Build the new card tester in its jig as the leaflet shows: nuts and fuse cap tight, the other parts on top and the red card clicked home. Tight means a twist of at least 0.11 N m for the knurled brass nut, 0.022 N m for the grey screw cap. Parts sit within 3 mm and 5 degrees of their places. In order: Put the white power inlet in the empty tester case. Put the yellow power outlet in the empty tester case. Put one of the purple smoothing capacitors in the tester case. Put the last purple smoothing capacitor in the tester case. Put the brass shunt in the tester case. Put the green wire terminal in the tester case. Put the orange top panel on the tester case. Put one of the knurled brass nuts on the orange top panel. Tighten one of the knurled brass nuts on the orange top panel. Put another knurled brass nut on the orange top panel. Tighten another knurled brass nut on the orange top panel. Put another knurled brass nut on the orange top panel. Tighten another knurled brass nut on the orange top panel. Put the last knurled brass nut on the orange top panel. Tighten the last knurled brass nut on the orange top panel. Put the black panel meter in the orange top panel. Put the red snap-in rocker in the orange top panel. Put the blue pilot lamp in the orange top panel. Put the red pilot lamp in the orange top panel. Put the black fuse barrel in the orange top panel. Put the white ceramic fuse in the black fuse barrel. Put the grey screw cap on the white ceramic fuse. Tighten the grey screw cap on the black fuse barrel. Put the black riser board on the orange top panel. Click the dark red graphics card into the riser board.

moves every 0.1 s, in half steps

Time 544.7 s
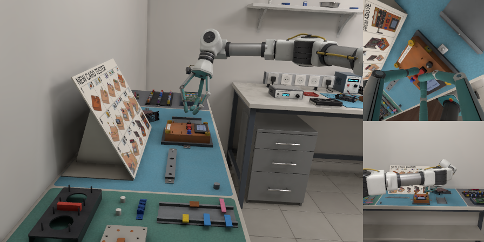C518 R513575519478587456594531515015t500482699i506503695m485509700e616513527

R517490403520466510500
R520496380523458512500
R522502363528452512500
R521504355528448510500
R523504352527446509500
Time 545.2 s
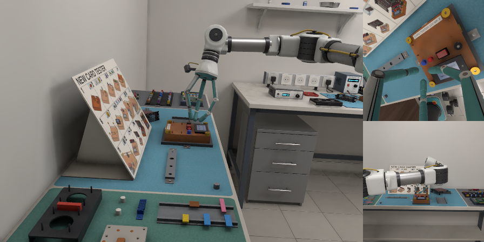C518 R517575496483593466582532547023t500482699i516509700m484509700e618510528

R521504351526446507500e463480485
R523504352526444507500
R523504352525444504500
R523506352525444504500
R523506352524444501500
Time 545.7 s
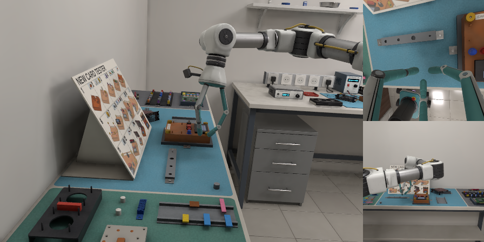C518 R521577465490597479554523581023t500482699i516509700m484509700e607505523

R523506352522444500500e407476445
R523504352522442498500e403474436
R523506356520444497500e401474426
R523504361520446497500e401480417
R521508378516452495500e414482419
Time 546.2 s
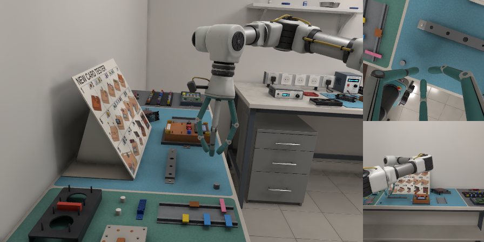C518 R526579435497600493515507599023t500482699i516509700m484509700e585500508

R516510400513460496500
R511518431509472496500
R509524457505484498500
R507522479
R503510490500498500500
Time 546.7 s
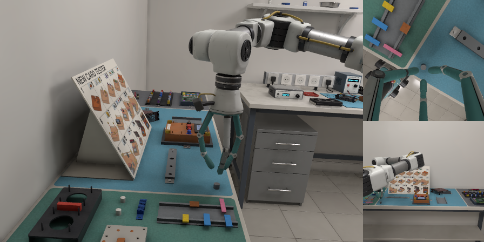C518 R529583421500600500495500600023t500482699i516509700m484509700e574499496

hold
hold
R501498498
hold
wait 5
R501512498
